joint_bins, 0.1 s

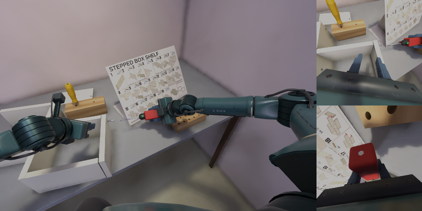R joints 60 53 -87 92 -116 19 132, 571 -188 78, 60 50 -63, -76 10 -65, 42. L joints 69 42 -84 113 -144 59 50, 528 82 168, 64 -30 -70, -50 -86 -9, 40. Torso joints 402. Base. Head -22 42. Camera 107 -31 577, 69 -28 -67, -37 -93 0

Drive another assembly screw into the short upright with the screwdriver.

128 128 128 128 128 128 128 74 128 128 128 128 128 128 128 92 128 128 128 128 128 128
